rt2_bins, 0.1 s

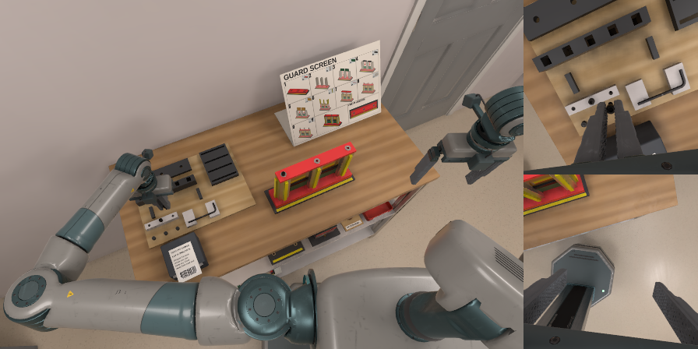R 379 -202 379, 0 0 -100, 0 -100 0, 128. L 411 584 130, 1 0 -100, 16 -99 0, 12. Base. Camera 24 229 1084, 46 3 -89, 1 -100 -3

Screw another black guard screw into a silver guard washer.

0 128 128 128 128 128 128 0 130 120 143 128 128 132 255 128 128 128
